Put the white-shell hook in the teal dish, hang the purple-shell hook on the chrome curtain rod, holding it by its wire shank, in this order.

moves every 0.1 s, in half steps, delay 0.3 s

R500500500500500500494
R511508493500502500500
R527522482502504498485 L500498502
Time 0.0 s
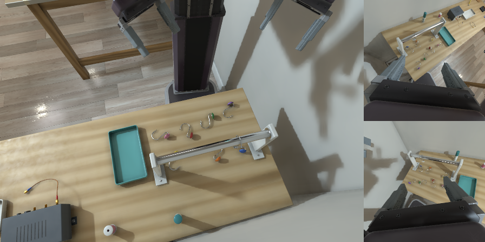C567 R489602345557562447429505429094e456496377 L563598344458574448414487550094e582488389

R542536468503506497500
R552548458505508497490e555546451 Le500500498
R559554452505508497500
R563554453505510497491
R561554454505510495500
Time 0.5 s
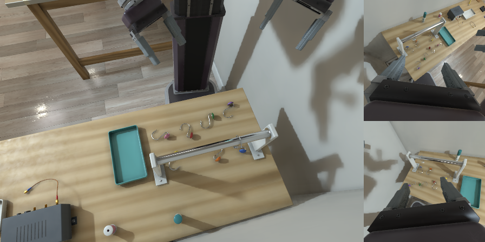C567 R496608340556563446427507432069e460501370 L563598345458574448414487550094e582488389

R562554456505510495490
R560556456505510497500
R559556454505510497491
R561556452507510494500
R561556454507510494491
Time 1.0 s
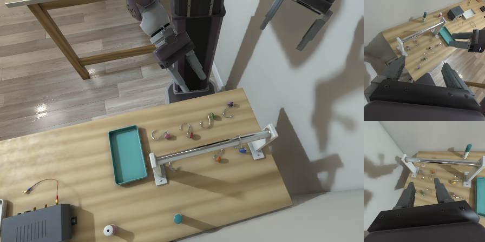C567 R512624327554564445422514438050e478516360 L563598345458574448414487550094e582487389

R558554456505510497500
R556550459503510497496
R546544465503508497500
R533532474503506497500
R520518487
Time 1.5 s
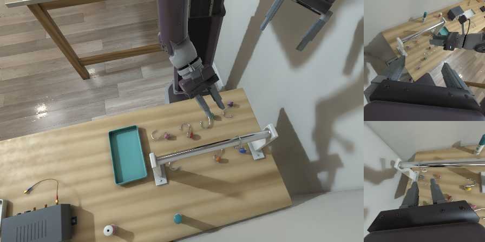C567 R528639314552565444418520446028e494531352 L563598344458574448414487550094e582487389

R507504496
hold
hold
hold
hold
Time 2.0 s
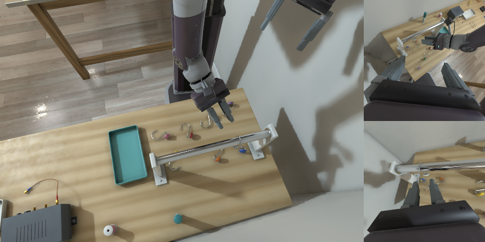C567 R535646309551565444417522450028e501539350 L563598344458574448414487550094e582487389

hold
R498498502
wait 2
R500500500
R510510492
R523522485e510528506 Le500500498
R526526480500498500500e508534510 Le499500496
R524524480e508532507 Le501500496
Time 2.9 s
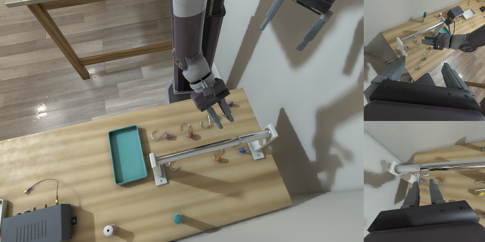C567 R535646308551565444416522450028e501539350 L563598344458574448414487550094e582488389

R520522481e508530500 Le501500496
R518522482
R516520482
R515518486
R509510494
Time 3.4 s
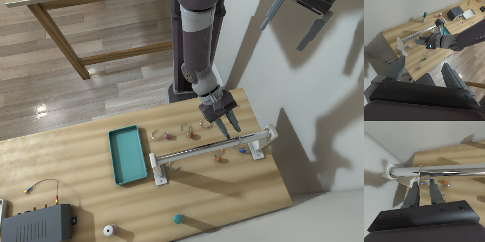C567 R541653302552565445417522449028e503548350 L563598344458574448414487550094e582487388

R502500500
hold
R497498503500500500472
hold
hold
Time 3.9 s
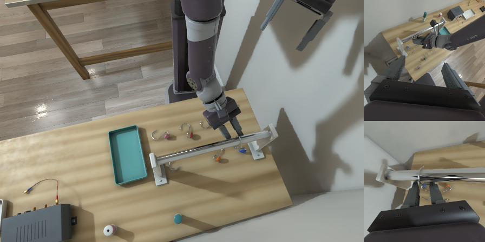C567 R544656299551565444417522449028e505552349 L563598344458574448414487550094e582487388

hold
hold
hold
R494488510
R485476518
R475468526
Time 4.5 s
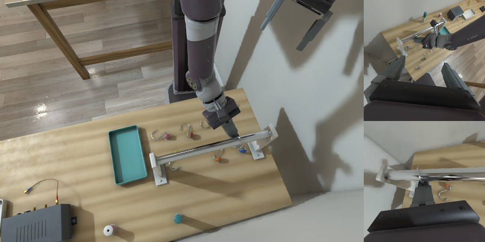C567 R544656300551565444417522449002e505552349 L563598344458574448414487550094e582487388

R468462532
R454454533497498503500
R439454530494494510500
R418476510486488521500e449470511 Le500500498
R403504489479482533500
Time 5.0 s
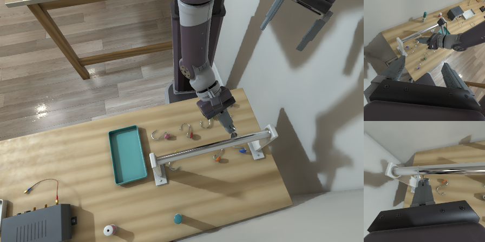C567 R538649305551565444417522449002e502545351 L563598344458574448414487550094e583487388

R395520478476478540500
R392524477477478544500
R391522479479478544500
R391522479481478545500
R391522479481478545500
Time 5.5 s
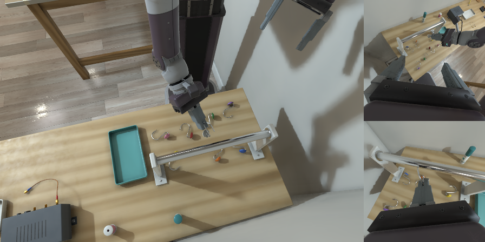C567 R515647305543568441424492435002e489540353 L563598344458574448414487550094e583487388

R391522479481478545500
R391520479484476547500
R391520479486476546500
R393522479488476546500
R393520481490478547500
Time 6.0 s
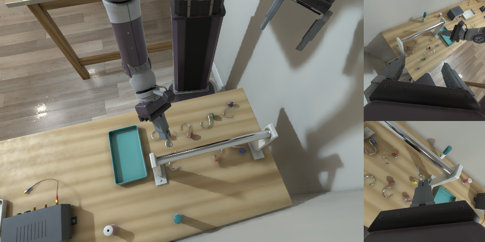C567 R486654299529572437451454426002e473544352 L563598344458574448414487550094e583487388

R393518481492478547500
R400518483493478543500
R419514487494482536500
R443508490496488528500
R470504494499494515500
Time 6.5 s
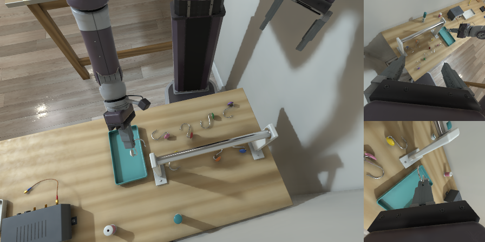C567 R459659293514574434492435425002e460551353 L563598344458574448414487550094e583487388

R489498498
hold
R501498504
hold
hold
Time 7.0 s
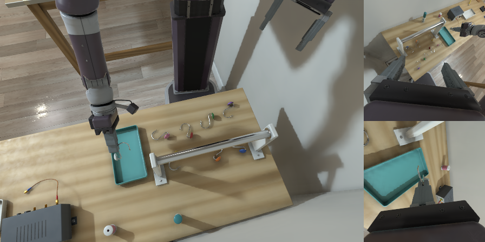C567 R448661291508575434509433426002e455555354 L563598344458574448414487550094e583487388

R502498502
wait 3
R499520504 Le507498484
R499542506498500500500
R497552505
R495552505
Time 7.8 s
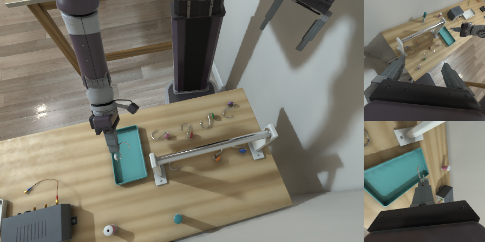C567 R449662291508575434509433426002e455555354 L563598344458574448414487550094e583487388

R497544507
R499532504
R500524502
R501520504
R500510502
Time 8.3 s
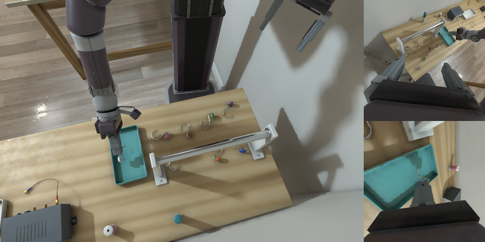C567 R448674292508574433509433426002e454567353 L563598344458574448414487550094e583487386

R501504504500500500520
hold
hold
R500498500
hold
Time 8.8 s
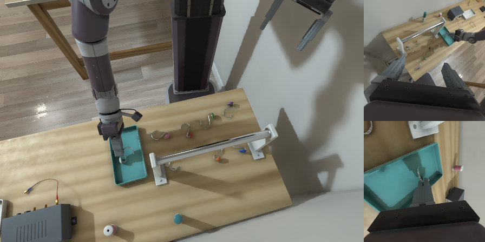C567 R448679292508573433509432427007e454572354 L563598344458574448414487550094e583487386

hold
hold
hold
R498476519 L493518508507510494486e496508491
R494454536 L486540511515522486463e490518475
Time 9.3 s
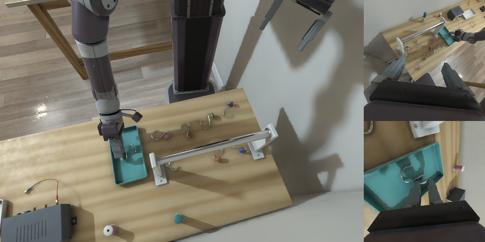C567 R448679292508574433509433427022e454572353 L563598344458574448414487550094e583487386

R495434540 L481556516521532483500e486524456
R496420536 L480564519525538482473
R498408527e488402501 L479568517527542482500e490518457
R499408523500500500500 L481570515529542481488
R500422516 L483572508526540480500
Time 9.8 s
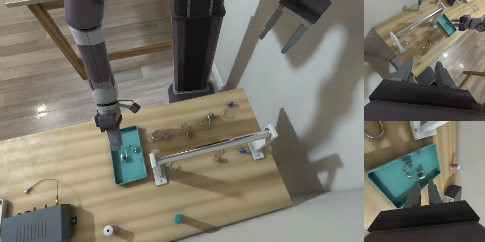C567 R447671298508574433509433427022e453563357 L560606346457582462421488561057e582490380

R500442510 L485576499523536476500
R499470506 L489584488520532469500
R499490504 L492586481517528466500
R500498502 L495572479514522470500
L496556480509516477500
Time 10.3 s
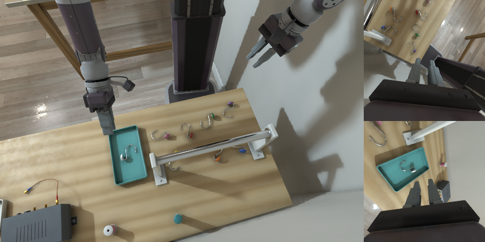C567 R446651303507574433509433427022e453541360 L555624349464593497444481581022e573503360

L497548484508514480500
L497552484510516479500
L498566482515520474500
L501576477518522469500
L502580473519524467500
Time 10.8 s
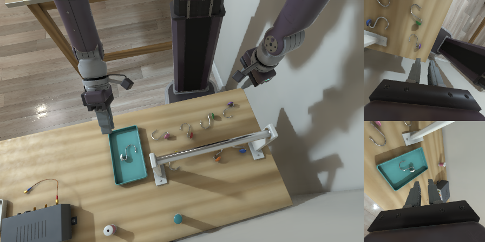C567 R446649304508574433509433427022e452540360 L552646344493598519460480589022e558520343

L500574473518522469500
L500556482515518476500
L502536489511512483500
L502518498
L502504502500502498500
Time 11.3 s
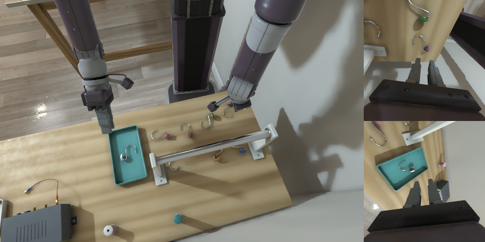C567 R446649304508574433509433427022e452540360 L552665338521592533471474592022e545547339

hold
hold
hold
hold
L503498503
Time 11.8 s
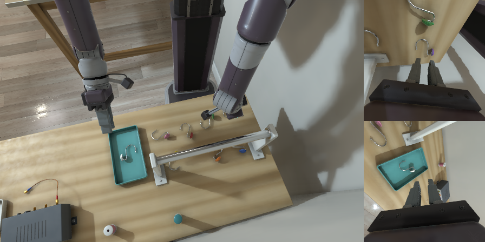C567 R446649304508574433509433427022e452540360 L552671336533587537476470592022e542556339

L503496505
hold
hold
L502510508500494500487
L503522512500488500500
L503528516500486502500
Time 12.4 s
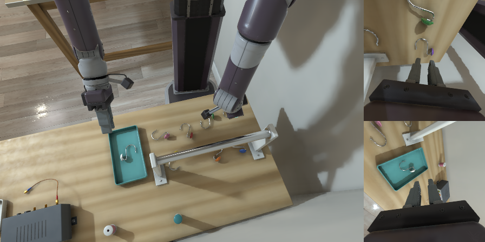C567 R446649304508574433509433427022e452540360 L552671336533587537475470592022e542555339

L503528516500486502500
L503524514500488500500
L503520512500490500500
L504514509
L506510507
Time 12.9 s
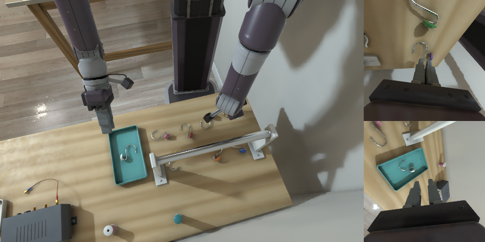C567 R446649304508574433509433427022e452540360 L553677339529587541466470589008e544561339

L505510505
L504512507
L505512511
L507510511
L504506507
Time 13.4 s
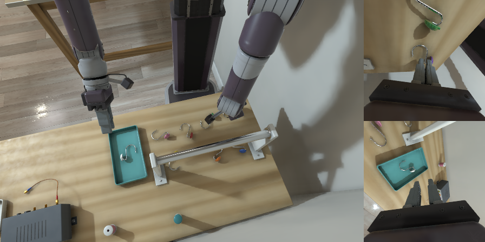C567 R446649304508574433509433427022e452540360 L553681341527587542463470588008e545565339

L503502503
hold
L502500502500500500492
hold
hold
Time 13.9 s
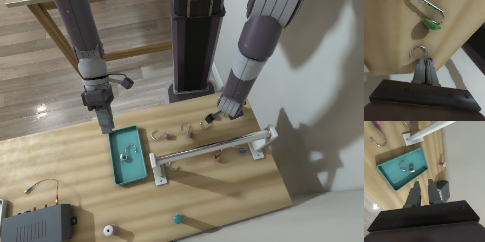C567 R446649304508574433509433427022e452540360 L554684342527587542463470588008e545567339

hold
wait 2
R510496506502508489500 L498474498
R518494508505518476500 L495448495
R527492510507526466500 L490430490498500502500
R531490511509530457503 L482426484499502506500
